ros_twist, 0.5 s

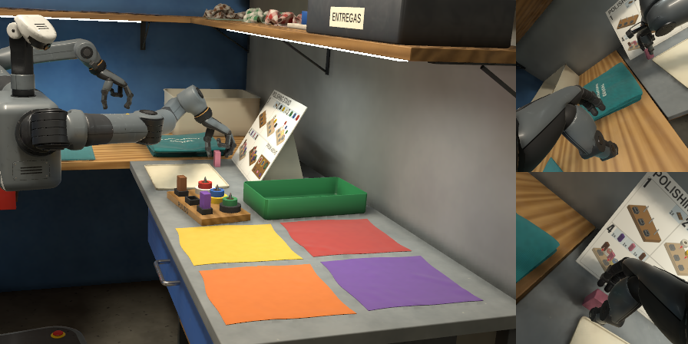R 710 116 50, -1 1 -100, 98 -20 -1, 42, tips 17 18 124, 26 76 124, 6 76 125, -13 41 66. L 421 398 183, 1 0 -100, -100 -5 -1, 65, tips 17 -6 124, 27 -87 124, 6 -88 124, -13 -40 67. Base. Camera -193 -1966 549, 44 86 -24, 89 -44 5

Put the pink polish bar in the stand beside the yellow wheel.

right_twist: {linear: {x: 0.000, y: 0.000, z: -0.005}, angular: {x: 0.00, y: 0.00, z: 0.00}}
right_gripper: {position: 0.031}
right_thumb: {thumb_x: 0.000, thumb_y: 0.014, thumb_z: -0.002}
right_index: {index_x: 0.001, index_y: -0.008, index_z: 0.000}
right_middle: {middle_x: 0.000, middle_y: -0.011, middle_z: 0.000}
right_ring: {ring_x: 0.000, ring_y: 0.000, ring_z: 0.000}
left_twist: {linear: {x: 0.000, y: 0.000, z: 0.000}, angular: {x: 0.00, y: 0.00, z: 0.00}}
left_gripper: {position: 0.064}
left_thumb: {thumb_x: 0.000, thumb_y: 0.000, thumb_z: 0.000}
left_index: {index_x: 0.000, index_y: 0.000, index_z: 0.000}
left_middle: {middle_x: 0.000, middle_y: 0.000, middle_z: 0.000}
left_ring: {ring_x: 0.000, ring_y: 0.000, ring_z: 0.000}
cmd_vel: {linear: {x: 0.000, y: 0.000}, angular: {z: 0.000}}
